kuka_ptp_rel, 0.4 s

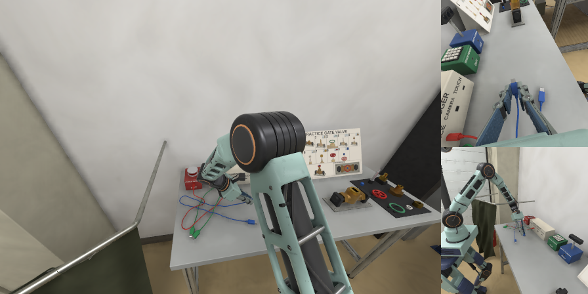R joints -33 36 7 106 -56 62 -42, 498 135 82, 34 -60 -73, -87 -49 0, 16. Torso joints 347. Base. Camera 7 156 657, 83 20 -52, 23 -97 0

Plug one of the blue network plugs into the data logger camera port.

PTP_REL {A1 0.43, A2 -5.72, A3 -0.83, A4 10.84, A5 -16.25, A6 -13.82, A7 -3.21}
GRIP(0.0)
